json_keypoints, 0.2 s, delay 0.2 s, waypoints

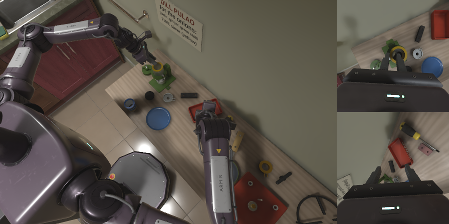R 533 -242 200, 52 25 -82, -74 -34 -58, 68. L 614 136 178, 35 -31 -88, -65 -76 0, 19. Base. Camera 237 -373 952, 24 32 -92, 62 -78 -11
{"right": {"points": [470.6, -272.1, 297.8, 565.3, -227.2, 224.8, 500.3, -257.2, 174.5]}, "left": {"points": [571.5, 172.3, 283.9, 601.5, 120.9, 177.9, 626.6, 150.4, 177.8]}, "base": [0.0, 0.0, 0.000]}

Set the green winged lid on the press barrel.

{"right": {"points": [471.1, -272.0, 297.7, 565.8, -227.1, 224.7, 500.8, -257.2, 174.4]}, "left": {"points": [577.7, 192.0, 289.1, 599.0, 125.0, 178.3, 641.2, 222.8, 178.4]}}
